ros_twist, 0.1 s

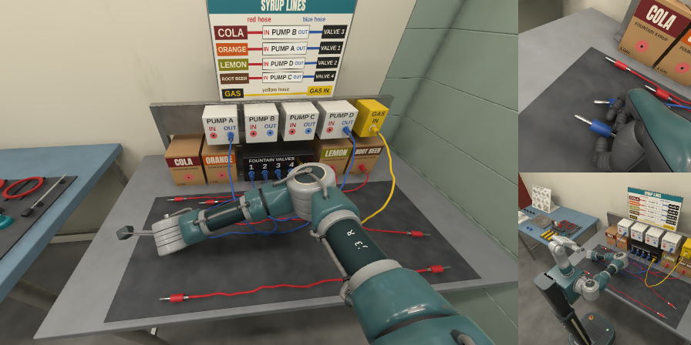R 473 229 2, -5 26 -96, 100 4 -4, 17, tips 17 25 106, 17 69 107, 6 44 74, -10 40 66, -22 39 59. Base. Head -6 41. Camera 136 -9 568, 75 -8 -66, -10 -99 0

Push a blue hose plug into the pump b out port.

twist: {linear: {x: 0.000, y: 0.000, z: -0.009}, angular: {x: 0.00, y: 0.00, z: 0.00}}
gripper: {position: 0.017}
thumb: {thumb_x: 0.000, thumb_y: 0.000, thumb_z: 0.000}
index: {index_x: 0.000, index_y: 0.000, index_z: 0.000}
middle: {middle_x: 0.000, middle_y: 0.000, middle_z: 0.000}
ring: {ring_x: 0.000, ring_y: 0.000, ring_z: 0.000}
little: {little_x: 0.000, little_y: 0.000, little_z: 0.000}
cmd_vel: {linear: {x: 0.000, y: 0.000}, angular: {z: 0.00}}
head: {pan: 0.00, tilt: 0.00}
